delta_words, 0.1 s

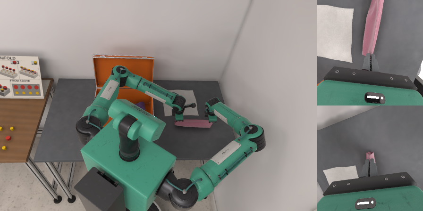R 438 1222 910, 19 97 18, 2 18 -98, 2. L 232 1223 907, 19 97 16, 2 16 -99, 2. Base. Camera 1329, 6 77 64, 100 -8 0

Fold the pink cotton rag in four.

R right 1 down 14 near 21 tipaway 5 close 2 L right 1 down 15 near 21 tipaway 5 close 2 B500500500
